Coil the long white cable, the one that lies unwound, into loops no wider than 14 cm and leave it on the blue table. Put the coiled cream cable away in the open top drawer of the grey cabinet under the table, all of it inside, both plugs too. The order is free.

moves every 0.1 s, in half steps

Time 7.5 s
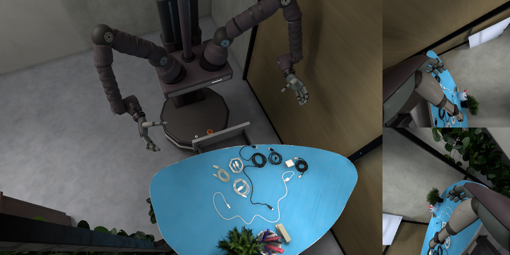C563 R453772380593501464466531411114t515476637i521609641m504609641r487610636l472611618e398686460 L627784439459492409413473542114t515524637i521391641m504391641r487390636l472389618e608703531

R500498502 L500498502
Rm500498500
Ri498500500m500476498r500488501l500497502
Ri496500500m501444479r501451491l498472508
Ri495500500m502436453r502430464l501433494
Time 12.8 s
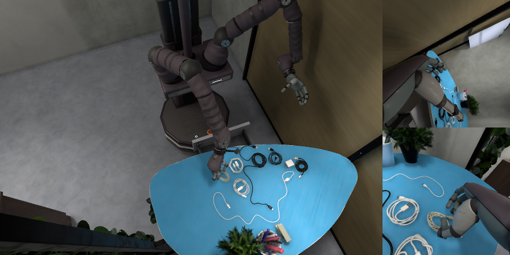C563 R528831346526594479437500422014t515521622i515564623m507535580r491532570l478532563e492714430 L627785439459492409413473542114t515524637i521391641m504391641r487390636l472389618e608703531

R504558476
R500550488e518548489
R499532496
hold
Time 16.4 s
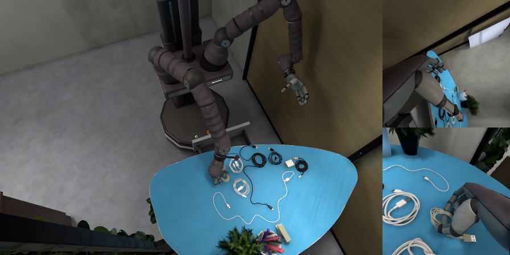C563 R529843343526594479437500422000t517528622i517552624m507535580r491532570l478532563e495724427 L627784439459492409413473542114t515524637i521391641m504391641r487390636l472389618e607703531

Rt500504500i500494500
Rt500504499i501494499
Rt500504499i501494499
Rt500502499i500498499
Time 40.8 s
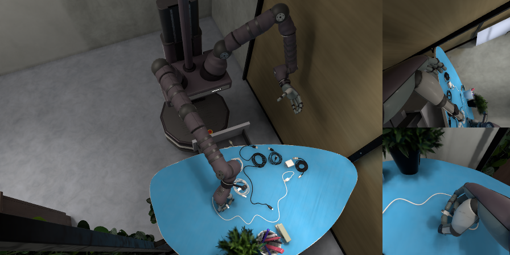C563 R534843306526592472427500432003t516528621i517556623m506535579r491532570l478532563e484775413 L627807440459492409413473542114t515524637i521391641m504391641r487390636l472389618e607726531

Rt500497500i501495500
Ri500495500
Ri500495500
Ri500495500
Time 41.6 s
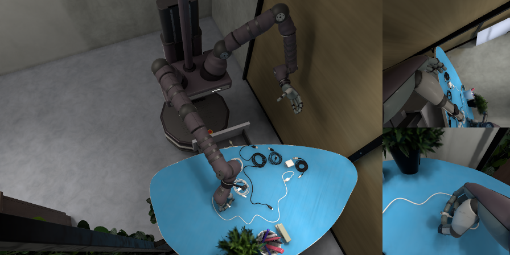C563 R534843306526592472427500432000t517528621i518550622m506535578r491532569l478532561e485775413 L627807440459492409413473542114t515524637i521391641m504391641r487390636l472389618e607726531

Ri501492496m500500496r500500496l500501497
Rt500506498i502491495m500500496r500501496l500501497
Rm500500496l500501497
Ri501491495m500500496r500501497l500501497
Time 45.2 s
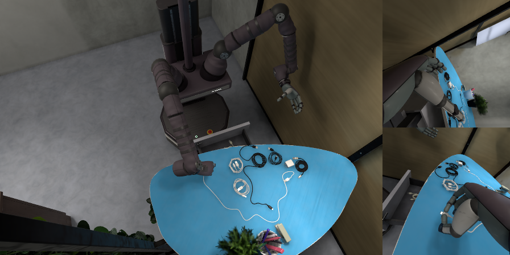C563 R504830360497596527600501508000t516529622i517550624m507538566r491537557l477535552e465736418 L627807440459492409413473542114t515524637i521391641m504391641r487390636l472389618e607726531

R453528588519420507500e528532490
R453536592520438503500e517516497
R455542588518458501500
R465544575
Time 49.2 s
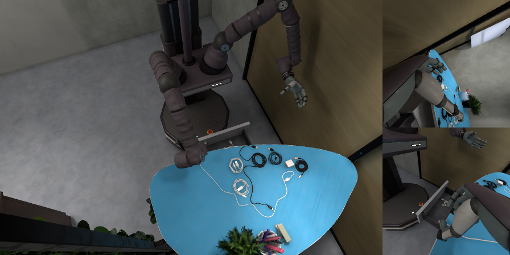C563 R492825384482593533588500548020t515517622i515567623m507535580r491532570l478532562e467719418 L627789440459492409413473542114t515524637i521391641m504391641r487390636l472389618e606708531

R498444500e500446498 L498442502e502446500
R498442502e500444500 L498442502e500444498
R498442502e500444500 L498440502e500444498
R498442502e500446500 L498442502e500444498
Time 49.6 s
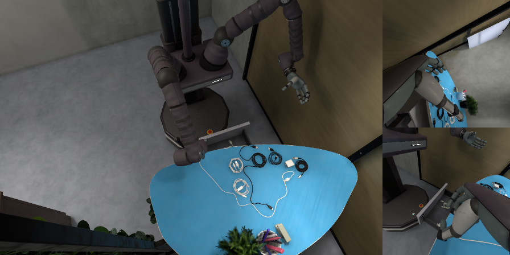C563 R492816383482593533588500548020t515517622i515567623m507535580r491532570l478532562e467710418 L627780440459492409413473542114t515524637i521391641m504391641r487390636l472389618e606699531

R498444502e500448498 L498442502e502446500
R498446502e502448498 L498444502e502448500
R498452502e503452496 L498450502e506452499
R498462502e503460494 L496462499e510464500
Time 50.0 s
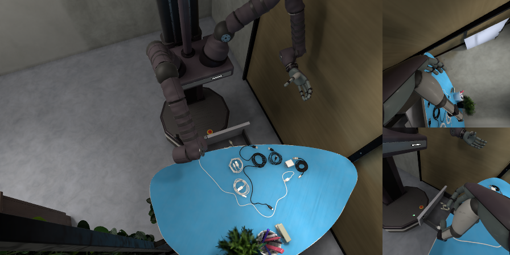C563 R492808384482593533588500548020t515517622i515567623m507535580r491532570l478532562e467701418 L627771440459492409413473542114t515524637i521391641m504391641r487390636l472389618e606690531

hold
hold
L498494502
hold
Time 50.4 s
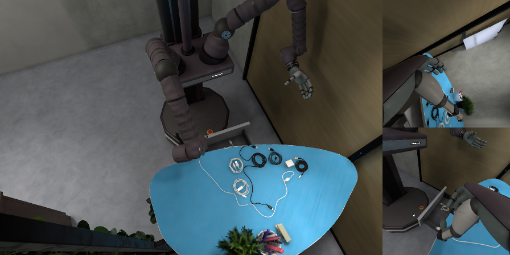C563 R492805384482593533588500548020t515517622i515567623m507535580r491532570l478532562e467698418 L627769439459492409413473542114t515524637i521391641m504391641r487390636l472389618e607688531

hold
hold
hold
R498498502486518498500t501506499i500495500
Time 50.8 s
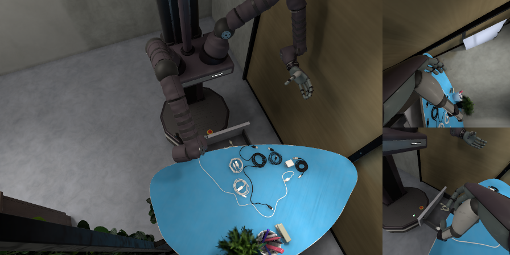C563 R492805384482593533588500548020t515517622i515567623m507535580r491532570l478532562e467698418 L627769440459492409413473542114t515524637i521391641m504391641r487390636l472389618e607687531

R495498505472540495500
R493498507455566493500t500502500i500499500
R494498511442588493500t500501500i500499499m500500499r500500499l500500499
R494500511437604500500i500498500m500500501r500500501l500500501e441388586
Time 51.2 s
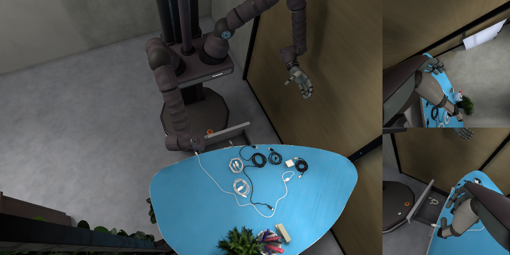C563 R493806383493598517598504520013t515521622i516564622m507535579r491532570l478532562e461685425 L627769440459492409413473542114t515524637i521391641m504391641r487390636l472389618e607687531

R492502511442610505500t500500499i500497499m500500499r500501500l500501500e445408578
R489502508458592507500t500499500i500500501m500500501r500500501l500500501
R485502506476566508500t500503500i500498499m500500499r500500499l500500499
R489502502489546504500t500500501i500500501m500500501r500499500l500499500
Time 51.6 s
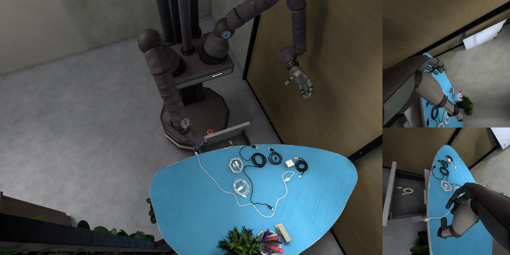C563 R492806383493600495594505467011t515522621i516562622m507535579r491532570l478532563e454673435 L627769440459492409413473542114t515524637i521391641m504391641r487390636l472389618e607687531

R494502501494536501500t501500500
R496502501494532499500 L498498502
R496502501496532499500r500501500
R495502505498532502500l500501500e445508487
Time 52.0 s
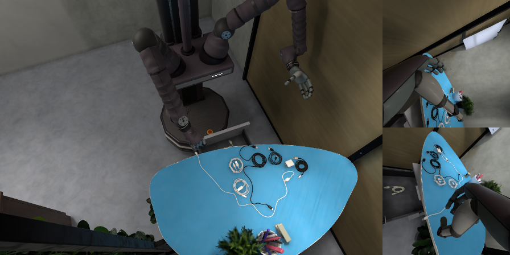C563 R492807383491599493586504449011t516522621i516562623m507535580r491532570l478531563e449672435 L627769439459492409413473542114t515524637i521391641m504391641r487390636l472389618e607687531

R495504505498532502500e432516481
R495504503499540496500e413526474
R497500495496550487500e409534473
R495498491495558479500
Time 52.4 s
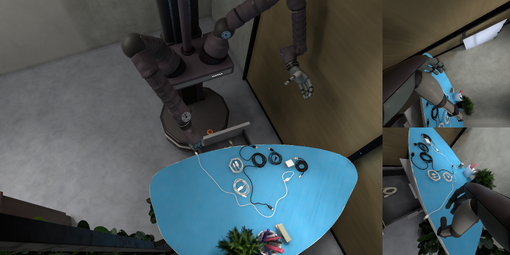C563 R491808384491599495573503431011t516522621i516562623m507535580r491533570l478532562e437676432 L627769440459492409413473542114t515524637i521391641m504391641r487390636l472389618e607687531

R495498493496564475500
R494502497495580469500
R494508501492598460500
R491510503489614456500
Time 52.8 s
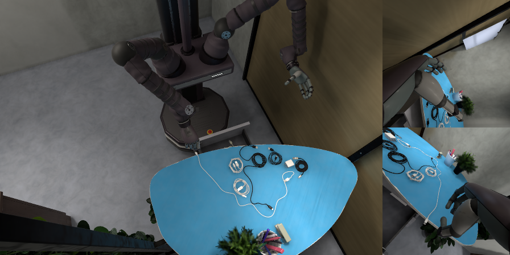C563 R491809383504600494538493408011t516522621i516562623m507535580r491533570l478532563e427682427 L627769440459492409413473542114t515524637i521391641m504391641r487390636l472389618e607687531

R491510503487622453500
R493512505489624456500e522574441
R493514505491626458500e537582437
R495516507494628463500e549586439
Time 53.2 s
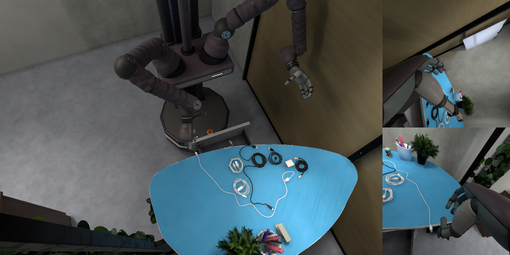C563 R491811383520596479469486406011t516522621i516562623m507535580r491533570l478532563e428693419 L627769440459492409413473542114t515524637i521391641m504391641r487390636l472389618e607687531

R495516507496630465500e553584446
R499518508501630470500e554586452
R499518508505630472500e549584459
R501518506508630475500e540584464
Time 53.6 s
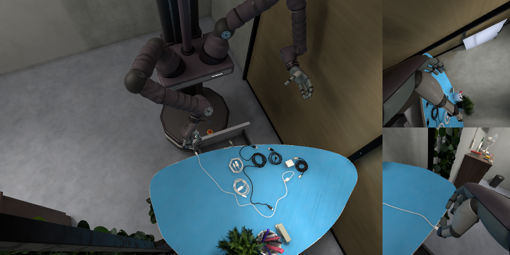C563 R490813382517592464413497451011t516522621i516562623m507535580r491533570l478532563e436706411 L627769440459492409413473541114t515524637i521391641m504391641r487390636l472389618e607687531

R501518504512630478500
R504518503513632480500
R502518498515632480500
R504518499515632484500e505580483
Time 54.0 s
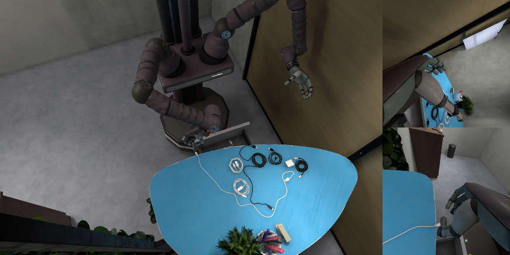C563 R490816383501593463403509522011t516522621i516562623m507535580r491533570l478532563e440719406 L627769440459492409413473541114t515524637i521391641m504391641r487390636l472389618e607687531

R503520496514630486500e498580486
R503522494513630492500e500584488
R501524492511632498500e497580491
R501526492510632504500e495580493
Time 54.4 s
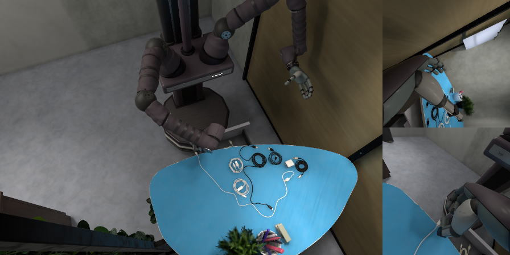C563 R490820382483596476443510582011t516522621i516562623m507535580r491533570l478532563e440732404 L627769440459492409413473541114t515524637i521391641m504391641r487390636l472389618e607687531

R501528492511632508500
R500528490512630512500
R500530488514630514500
R496532487514630512500
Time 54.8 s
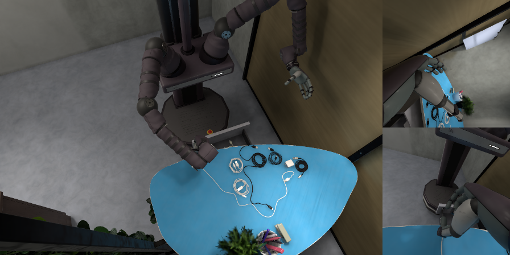C563 R490824382468595501513503599011t516522621i516562623m507535580r491533570l478532563e439744404 L627769440459492409413473542114t515524637i521391641m504391641r487390636l472389618e608687531

R494534489511630508500
R491538490508624503500
R489542492504614501500
R491542494502594500500
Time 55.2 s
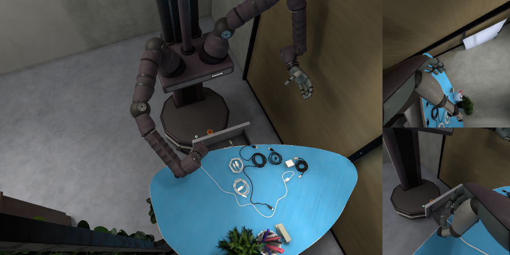C563 R489831382474593528573500568011t516522621i516562623m507535580r491533570l478532563e426752406 L627769440459492409413473542114t515524637i521391641m504391641r487390636l472389618e608687531

R492536497500572498500
R496524499498546498500
hold
hold
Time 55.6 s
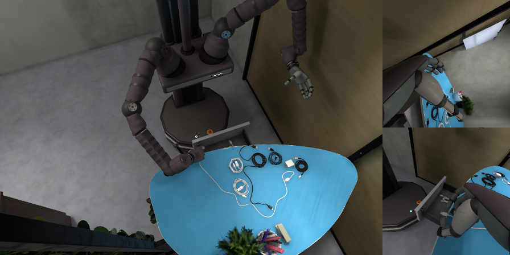C563 R489835382485593534591500541011t516522621i516562623m507535580r491533570l478532563e416755410 L627769440459492409413473542114t515524637i521391641m504391641r487390636l472389618e608687531

R498500502500502500500
hold
hold
R507512507
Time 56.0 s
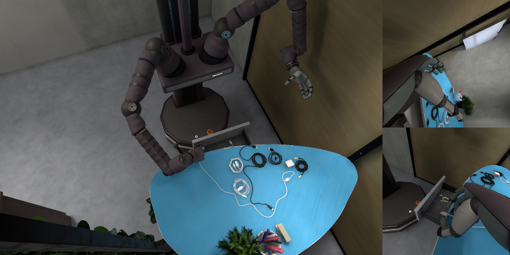C563 R489836382485593535592500540011t516522621i516562623m507535580r491533570l478532563e416755410 L627769439459492409413473542114t515524637i521391641m504391641r487390636l472389618e608687531

R514526512
R516536513
R513536510
R505534507
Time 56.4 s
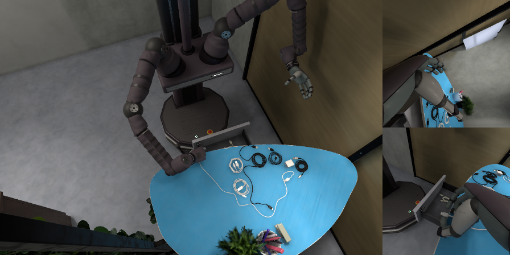C563 R491840383485593535592500540011t516522621i516562623m507535580r491533570l478532563e418758410 L627769439459492409413473542114t515524637i521391641m504391641r487390636l472389618e608687531

R501530504
R500520502
hold
R500504502
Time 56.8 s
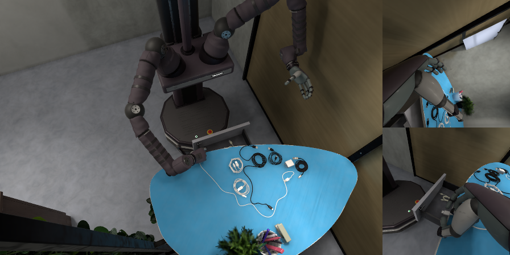C563 R492844384485593535592500540011t516522621i516562623m507535580r491533570l478532563e419760410 L627769440459492409413473542114t515524637i521391641m504391641r487390636l472389618e608687531

hold
Rt500505500i501494499
hold
Ri500495500
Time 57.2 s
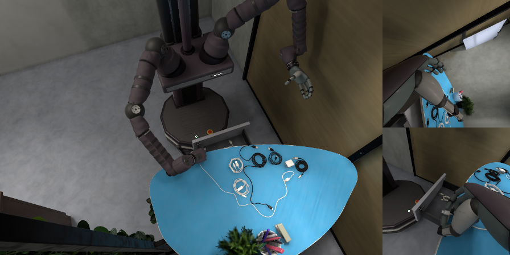C563 R492845384485593535592500540006t516525621i517557623m507535580r491533570l478532563e419760410 L627769440459492409413473542114t515524637i521391641m504391641r487390636l472389618e608687531

Rt500502500i500495500
Ri501495500
Rt500502500i501495500
Rt500504500i500495500
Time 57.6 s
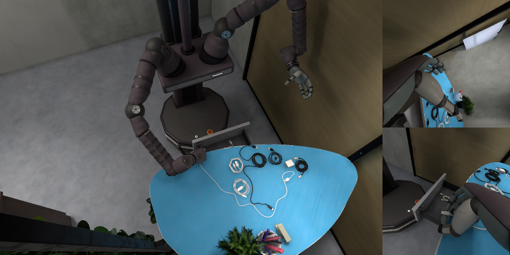C563 R492845384485593535592500540001t517528622i517552623m507535580r491533570l478532563e419760410 L627769440459492409413473542114t515524637i521391641m504391641r487390636l472389618e608687531

Rt500499500i500499500
Rt500503498i501496496m500500498r500500499l500500499
Rt501508497i502491494m500500496r500500496l500500497
Rt501512496i502489494m500500496
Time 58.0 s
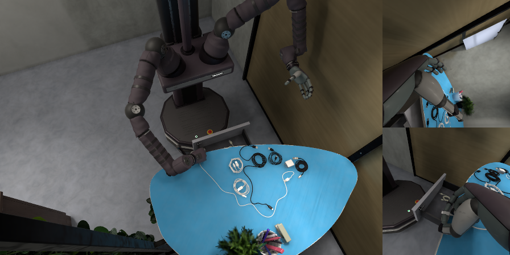C563 R492845384485593535592500540000t517529621i517551622m507535578r491533568l478532561e419760410 L627769440459492409413473542114t515524637i521391641m504391641r487390636l472389618e608687531

Rt501510496m500500496r500500496l500501497
Rt501511496i502489494m500500496r500501496l500501497
Rm500500496l500501497
Rm500500496r500501497l500501497
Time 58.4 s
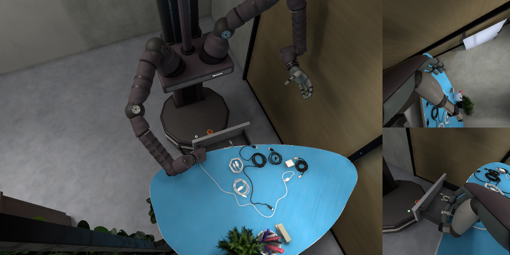C563 R492845384485593535592500540000t517530621i518550622m507535572r491533563l478533557e419760410 L627769440459492409413473542114t515524637i521391641m504391641r487390636l472389618e608687531

Rm500500496r500501497l500501497
hold
Rm500501497r500501497l500501497
hold
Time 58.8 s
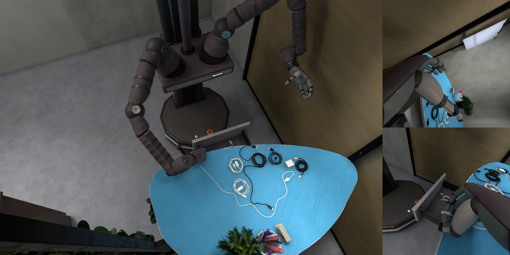C563 R492845384485593535592500540000t517530621i518550623m507535568r491535560l478534553e419760410 L627769440459492409413473542114t515524637i521391641m504391641r487390636l472389618e608687531

R500488498498502500500
R503472492494504499500m500502499r500501499l499501499
R509448479486510500500
R518426464476518498500
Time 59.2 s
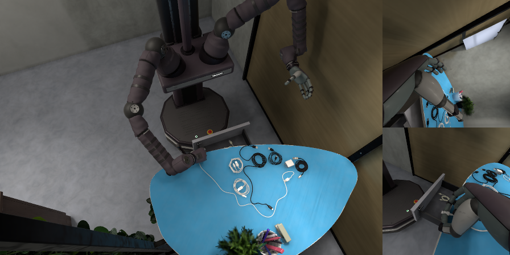C563 R493841382486594532592501538000t517530621i518550623m507537566r491536558l477536551e418758410 L627769439459492409413473542114t515524637i521391641m504391641r487390636l472389618e608687531

R528406450464526496500e457430503
R538388439457532493500
R551378435453536488500
R562376433454538484500
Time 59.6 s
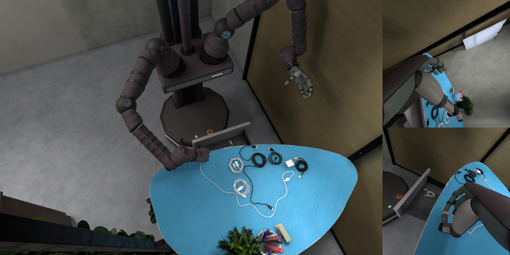C563 R499826372492599513597505522000t517530621i518550623m507538566r491536558l477536551e411745410 L627769440459492409413473542114t515524637i521391641m504391641r487390636l472389618e607687531

R572380435455540480500
R578384434457538477500
R580386434458538473500
R580388432462536470500
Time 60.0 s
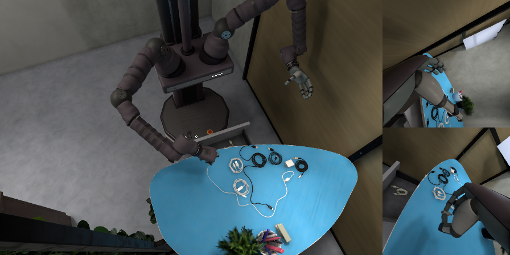C563 R511807359503599490600497500000t517530621i518550623m507538566r491536558l477536551e410733411 L627769440459492409413473542114t515524637i521391641m504391641r487390636l472389618e607687531

R580386432465534468500
R580386432469534467500
R578388432473532465500
R578388432478530464500
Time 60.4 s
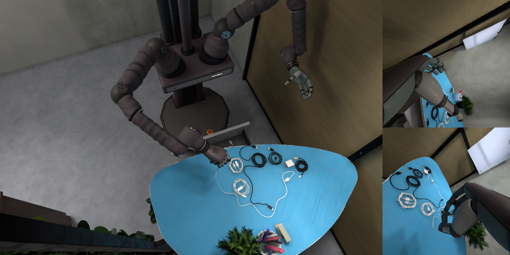C563 R525789347516594470596478483000t517530621i518550623m507538566r491536558l477536551e414724410 L627769440459492409413473542114t515524637i521391641m504391641r487390636l472389618e607687531

R578388430480528464500
R581388428483528465500
R581388428486526463500
R581388428488524464500
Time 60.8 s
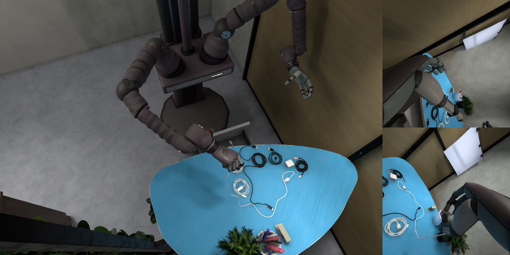C563 R539771334528586458586458472000t517530621i518550623m507538566r491536558l477536551e424717409 L627769440459492409413473541114t515524637i521391641m504391641r487390636l472389618e607687531

R578390430488524462500
R579390428488524462500
R580390432490522462500
R583390439490518464500
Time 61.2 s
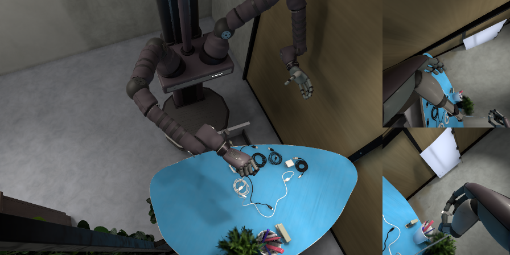C563 R552753322539577449572440464000t517530621i518550623m507538566r491536558l477536551e437713408 L627769440459492409413473541114t515524637i521391641m504391641r487390636l472389618e607687531

R579398448489516466500e589500498
R576408460491514470500e585506500
R568420467490512472500e581508503
R565426472490512474500e578514505
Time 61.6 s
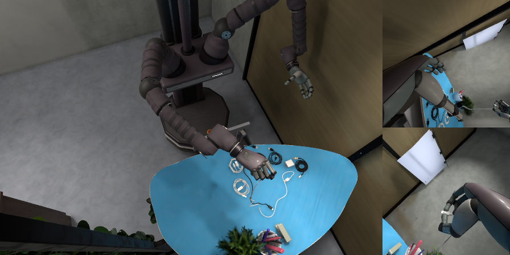C563 R566738314547567442557427462000t517530621i518550623m507538566r491536558l477536551e450713408 L627769440459492409413473541114t515524637i521391641m504391641r487390636l472389618e607687531

R560428479490510474500e574514506
R559426485490508476500e572520508
R554422493488508476500e568522505
R553420497487508478500e565526509
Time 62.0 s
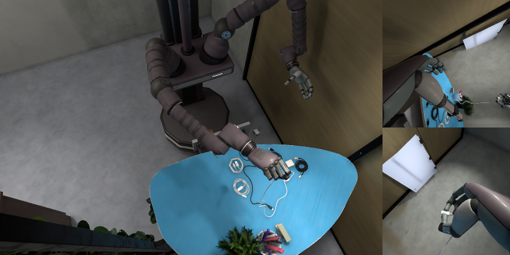C563 R576725310553557437545418464000t517530621i518550623m507538566r491536558l477536551e461716409 L627769440459492409413473541114t515524637i521391641m504391641r487390636l472389618e607687531

R548418502489506478500e563518512
R543414507489506480500e561512514
R533428511490504484500e549506512
R521452509494502489500e531508511
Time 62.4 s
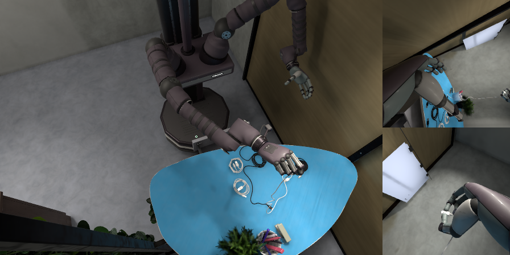C563 R584712310556547432535412468000t517530621i518550623m507538566r491536558l477536551e471717411 L627769440459492409413473542114t515524637i521391641m504391641r487390636l472389618e607687531

hold
hold
R497496504
hold
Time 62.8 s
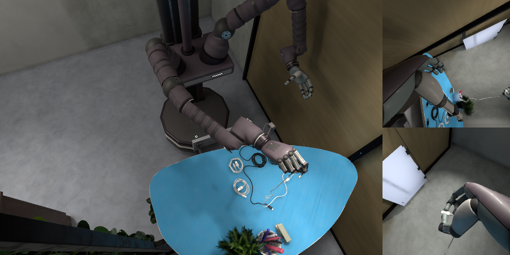C563 R586709311557545431532411469000t517530621i518550623m507538566r491536558l477536551e473718411 L627769439459492409413473542114t515524637i521391641m504391641r487390636l472389618e607687531

hold
hold
hold
R495496505
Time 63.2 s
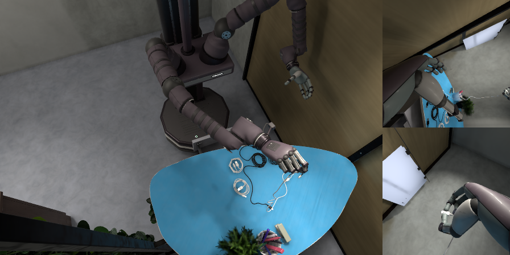C563 R586709311557544431532411469000t517530621i518550623m507538566r491536558l477536551e473718411 L627769440459492409413473542114t515524637i521391641m504391641r487390636l472389618e607687531

hold
hold
R495498503
hold
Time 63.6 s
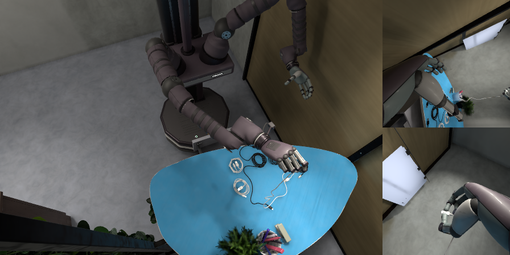C563 R586709311557544431532411469000t517530621i518550623m507538566r491536558l477536551e472717411 L627769440459492409413473542114t515524637i521391641m504391641r487390636l472389618e607687531

hold
hold
R506474511497500495500
R515452517495500493500
